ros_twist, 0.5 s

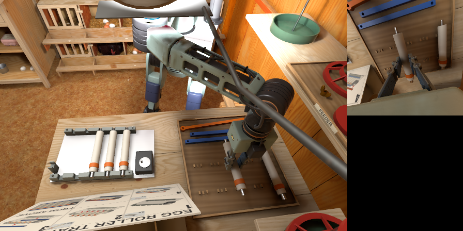R 545 333 86, 1 0 -100, -41 91 0, 24. Base. Camera 871 215 662, -60 -15 -78, -29 96 4

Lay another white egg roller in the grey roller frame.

twist: {linear: {x: -0.008, y: -0.265, z: 0.012}, angular: {x: 0.00, y: 0.00, z: 0.00}}
gripper: {position: 0.020}
cmd_vel: {linear: {x: 0.000, y: 0.000}, angular: {z: 0.000}}
